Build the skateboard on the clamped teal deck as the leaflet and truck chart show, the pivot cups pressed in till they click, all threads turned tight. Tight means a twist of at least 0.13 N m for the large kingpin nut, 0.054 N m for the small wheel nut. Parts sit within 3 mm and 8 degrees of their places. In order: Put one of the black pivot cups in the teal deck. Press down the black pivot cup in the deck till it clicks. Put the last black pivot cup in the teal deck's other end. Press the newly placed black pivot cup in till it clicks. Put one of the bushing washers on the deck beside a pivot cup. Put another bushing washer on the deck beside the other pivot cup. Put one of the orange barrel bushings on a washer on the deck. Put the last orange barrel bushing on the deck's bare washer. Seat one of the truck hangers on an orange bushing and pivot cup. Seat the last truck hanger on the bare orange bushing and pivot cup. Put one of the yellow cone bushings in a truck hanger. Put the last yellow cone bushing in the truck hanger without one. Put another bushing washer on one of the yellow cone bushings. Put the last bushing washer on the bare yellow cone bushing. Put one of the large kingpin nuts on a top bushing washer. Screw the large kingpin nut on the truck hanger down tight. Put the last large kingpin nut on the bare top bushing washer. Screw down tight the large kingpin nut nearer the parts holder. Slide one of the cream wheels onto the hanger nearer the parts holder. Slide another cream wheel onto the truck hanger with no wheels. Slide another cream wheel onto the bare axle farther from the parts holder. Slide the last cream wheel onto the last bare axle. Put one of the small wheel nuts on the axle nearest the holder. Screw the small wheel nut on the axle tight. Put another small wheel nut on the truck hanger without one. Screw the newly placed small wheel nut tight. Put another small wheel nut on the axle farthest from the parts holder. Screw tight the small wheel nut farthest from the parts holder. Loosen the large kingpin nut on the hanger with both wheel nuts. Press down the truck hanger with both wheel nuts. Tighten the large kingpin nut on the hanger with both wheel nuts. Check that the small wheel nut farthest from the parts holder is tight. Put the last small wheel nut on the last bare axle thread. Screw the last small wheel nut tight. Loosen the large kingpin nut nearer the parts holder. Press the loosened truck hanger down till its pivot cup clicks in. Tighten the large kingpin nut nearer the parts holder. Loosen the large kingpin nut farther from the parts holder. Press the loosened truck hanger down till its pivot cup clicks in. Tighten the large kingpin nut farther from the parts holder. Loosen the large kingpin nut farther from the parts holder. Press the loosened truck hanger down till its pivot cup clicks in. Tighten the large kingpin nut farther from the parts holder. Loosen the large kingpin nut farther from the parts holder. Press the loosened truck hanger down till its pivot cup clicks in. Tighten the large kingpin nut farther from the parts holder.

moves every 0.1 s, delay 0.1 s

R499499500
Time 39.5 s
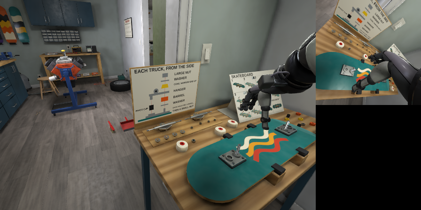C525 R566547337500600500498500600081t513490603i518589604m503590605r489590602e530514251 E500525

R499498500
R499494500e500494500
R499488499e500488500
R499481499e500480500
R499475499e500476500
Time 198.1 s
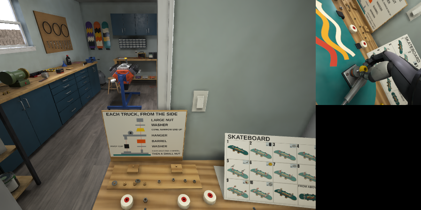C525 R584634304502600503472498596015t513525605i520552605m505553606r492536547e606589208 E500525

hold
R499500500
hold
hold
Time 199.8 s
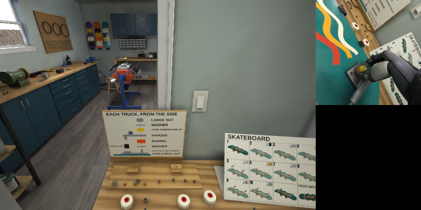C525 R584640304502600503472498596016t513525605i520552605m505553606r492536547e606589209 E500525

Rt500499500i500501500m500501500
Rt500498500i500502500m500503500
Rt500497500i500504500m500504500
Rt500496500i500505500m500505500
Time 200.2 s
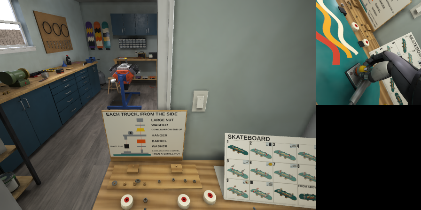C525 R584640304502600503472498596019t513523605i520554606m505555606r492536547e606589209 E500525

Rt500492500i500509500m500508500r500499503
Rt500494500r500498505
Rr500498506
Rr500499505
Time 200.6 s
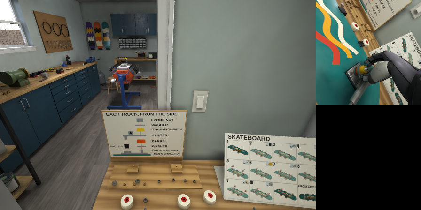C525 R584640304502600502472498596034t513516605i520562606m505562606r492534551e606589209 E500525

hold
Rr500500502
R499497500
R499485500
R500472500
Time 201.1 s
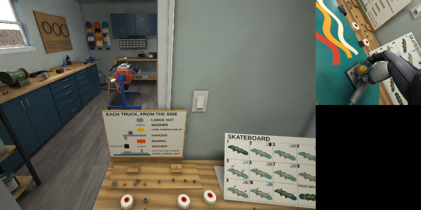C525 R584640304502600502472498596036t513515605i520563606m505563606r492534555e606589209 E500525

R502469501500501500500
R507475503
R517488506500502500500
R529498509500503500500
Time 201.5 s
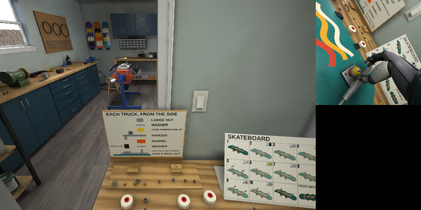C525 R585631304502600503473498596036t513515605i520563606m505563606r492534555e606589208 E500525

R542507513499505500500
R552512516499506500500
R558516517499507501500
R560519518500507501500
